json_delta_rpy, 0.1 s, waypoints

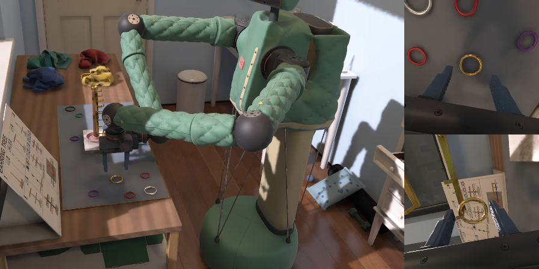R 777 180 115, 100 -3 0, 0 0 -100, 58. L 760 320 66, 0 -1 -100, 100 0 0, 62. Base. Camera 933 1677 973, -30 -82 -49, -95 30 8

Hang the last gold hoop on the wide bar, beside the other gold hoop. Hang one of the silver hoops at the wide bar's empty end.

{"right": {"position": {"x": -12.5, "y": -0.3, "z": 0.3}}, "left": {"position": {"x": -0.5, "y": 0.4, "z": 0.0}, "rotation": {"roll": 0.3, "pitch": -0.1, "yaw": -0.6}}, "base": {"forward": -0.3, "left": 0.5, "turn_left": 0.0}}
